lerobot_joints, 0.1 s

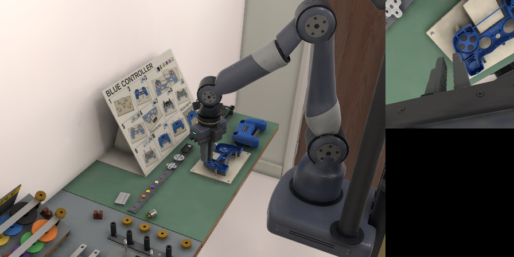R joints -18 19 107 0 54 40, 385 108 70, -1 0 -100, -37 -93 1, 12. Torso joints 459. Base. Camera -60 1180 858, 36 -78 -51, -90 -44 4
{"j1.pos": -18.3, "j2.pos": 19.4, "j3.pos": 107.2, "j4.pos": -0.1, "j5.pos": 53.9, "j6.pos": 40.0, "grip.pos": 11, "t1.pos": 458.8, "forward.pos": 0.0, "left.pos": 0.0, "turn_left.pos": 0.0}

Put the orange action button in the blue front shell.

{"j1.pos": -24.7, "j2.pos": 25.3, "j3.pos": 98.6, "j4.pos": -0.1, "j5.pos": 56.6, "j6.pos": 47.3, "grip.pos": 16, "t1.pos": 458.8, "forward.pos": -0.1, "left.pos": 0.2, "turn_left.pos": 0.0}
